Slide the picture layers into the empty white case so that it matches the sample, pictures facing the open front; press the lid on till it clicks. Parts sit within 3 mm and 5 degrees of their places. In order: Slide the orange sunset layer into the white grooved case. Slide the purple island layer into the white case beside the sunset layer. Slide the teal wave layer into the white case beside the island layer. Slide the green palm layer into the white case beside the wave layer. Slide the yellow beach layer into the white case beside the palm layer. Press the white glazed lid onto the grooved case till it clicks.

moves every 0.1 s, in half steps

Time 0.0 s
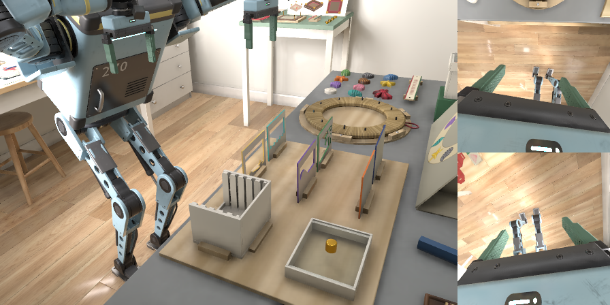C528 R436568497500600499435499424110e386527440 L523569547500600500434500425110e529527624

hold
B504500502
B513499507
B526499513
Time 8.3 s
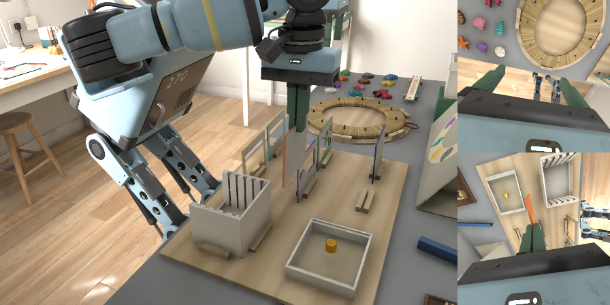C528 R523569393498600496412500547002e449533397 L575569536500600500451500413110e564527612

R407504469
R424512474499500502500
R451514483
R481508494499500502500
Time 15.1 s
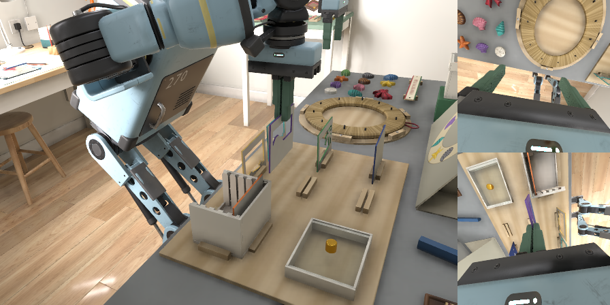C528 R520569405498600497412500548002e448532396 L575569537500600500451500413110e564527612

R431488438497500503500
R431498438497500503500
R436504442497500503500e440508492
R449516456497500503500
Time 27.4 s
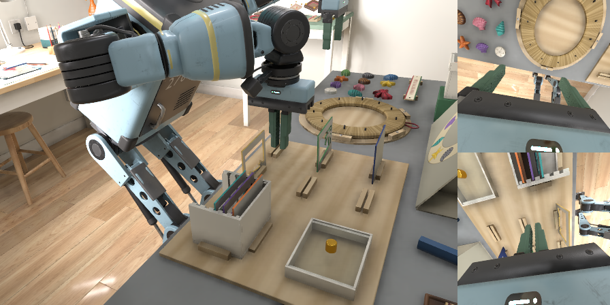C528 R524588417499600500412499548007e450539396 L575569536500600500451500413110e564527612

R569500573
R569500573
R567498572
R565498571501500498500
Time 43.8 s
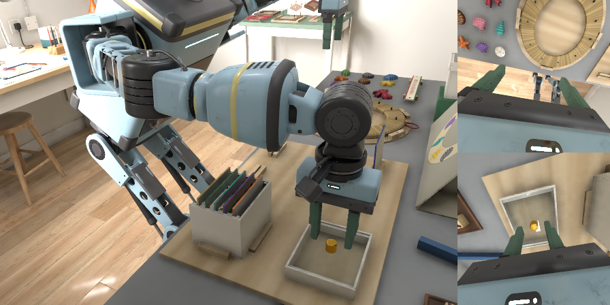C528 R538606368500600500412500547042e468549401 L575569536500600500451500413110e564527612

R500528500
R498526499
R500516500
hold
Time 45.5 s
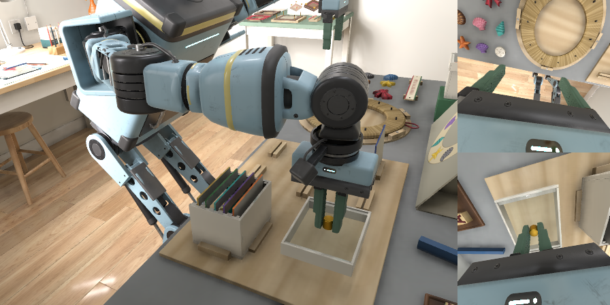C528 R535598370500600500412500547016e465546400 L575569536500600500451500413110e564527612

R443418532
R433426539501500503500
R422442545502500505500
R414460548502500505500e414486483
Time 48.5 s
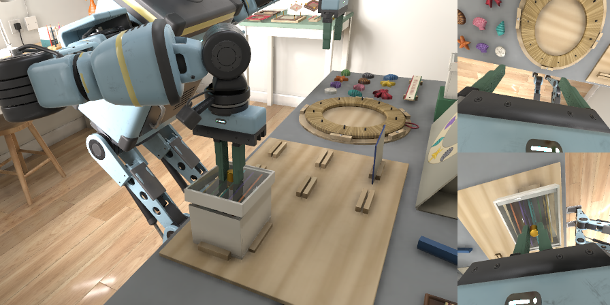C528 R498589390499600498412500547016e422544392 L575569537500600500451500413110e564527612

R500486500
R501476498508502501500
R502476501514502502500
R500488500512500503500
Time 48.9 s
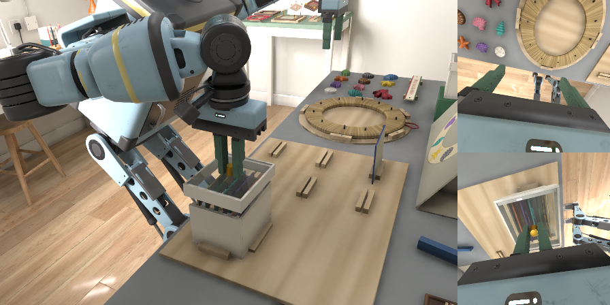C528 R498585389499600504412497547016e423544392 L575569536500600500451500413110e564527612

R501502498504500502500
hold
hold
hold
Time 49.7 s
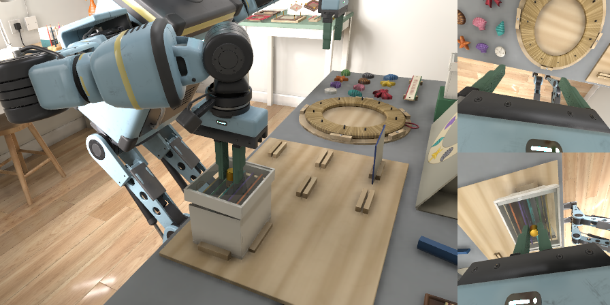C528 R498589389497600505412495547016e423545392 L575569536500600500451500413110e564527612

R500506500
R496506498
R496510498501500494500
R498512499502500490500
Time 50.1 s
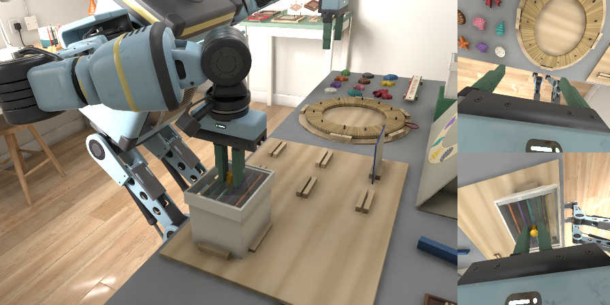C528 R498590389499600505412497547016e421545392 L575569536500600500451500413110e564527612

hold
R499504502501500498500
hold
R500502500
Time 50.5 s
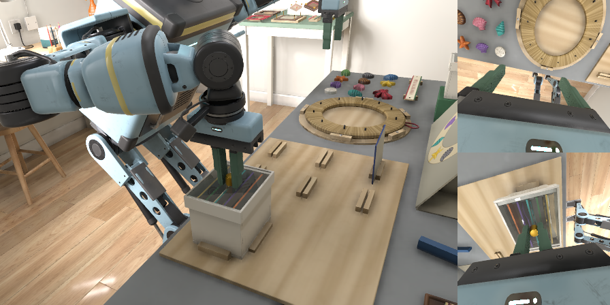C528 R498591389503600506412500547016e420546392 L575569537500600500451500413110e564527612

R500504500
R500510500
R500518500
R500526500e497500501
R500534500
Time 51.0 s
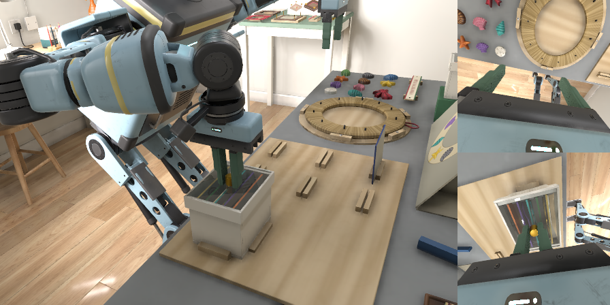C528 R498591389503600505412500547016e420546392 L574569537500600500451500413110e564527612

hold
hold
R498520499
R500508500
R500500500
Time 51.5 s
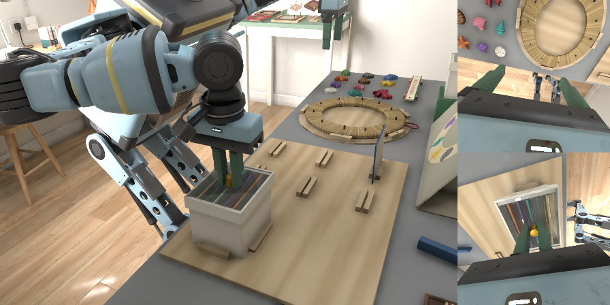C528 R498591389503600505412500547016e420546392 L575569537500600500451500413110e564527612

R499492502
hold
R500492500
hold
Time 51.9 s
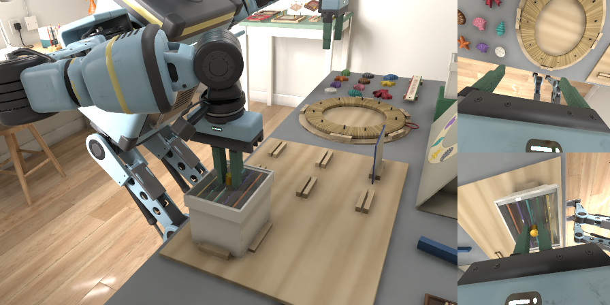C528 R498590389502600506412499547016e420545392 L575569536500600500451500413110e564527612

hold
R500502500
R500506500
R500504500
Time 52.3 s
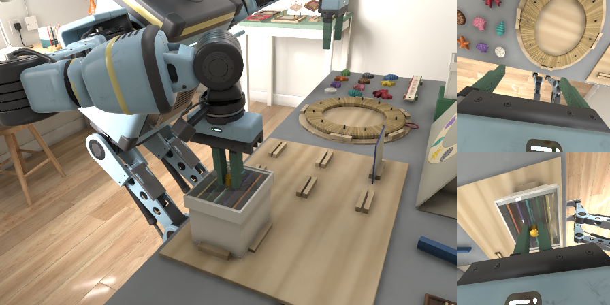C528 R498591389502600506412499547016e420546392 L575569536500600500451500413110e564527612

hold
hold
R500502500500500500534
hold
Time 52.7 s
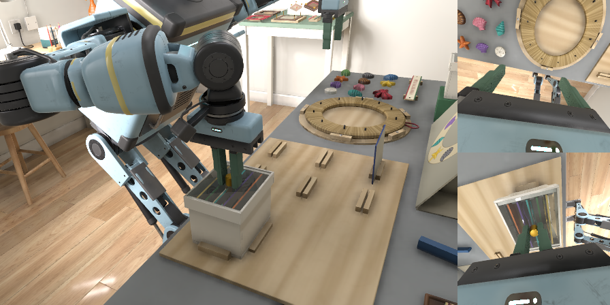C528 R498591389502600505412500547019e420546392 L575569536500600500451500413110e564527612

hold
hold
hold
hold
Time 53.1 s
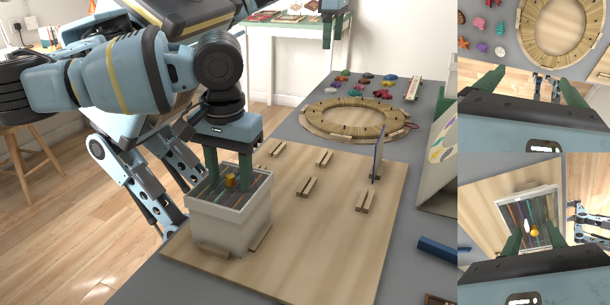C528 R498591389502600505412500547050e420546392 L575569536500600500451500413110e564527612

R500492500
R500472500
R500450500
R500434500
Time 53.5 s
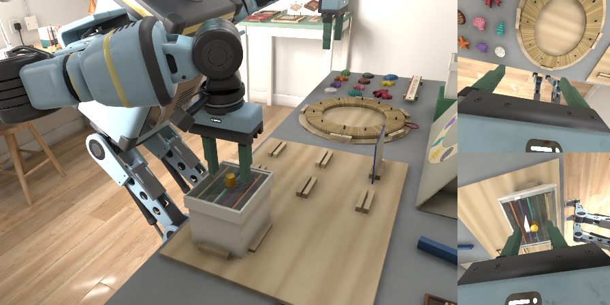C528 R498585389502600506412499547050e420544392 L575569536500600500451500413110e564527612

R502430501
R500444500e510478502
R500462500e506482502
hold
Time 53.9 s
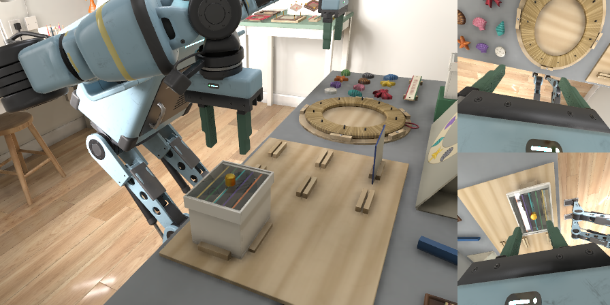C528 R498573389503600505412500547050e422540393 L575569536500600500451500413110e564527612

R500496500
R500500500
hold
hold
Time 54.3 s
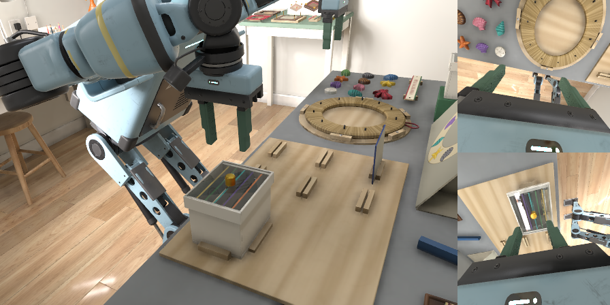C528 R498572389502600505412499547050e422540393 L575569536500600500451500413110e564527612

hold
hold
hold
hold
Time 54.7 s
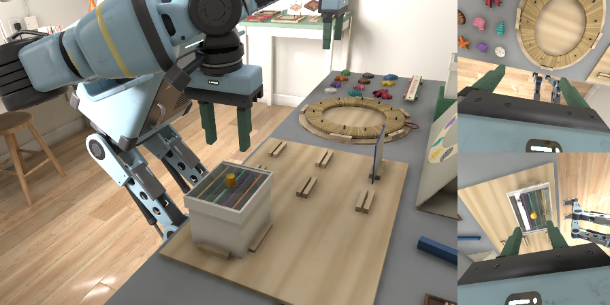C528 R498572389502600505412499547050e422540393 L575569536500600500451500413110e564527612

done
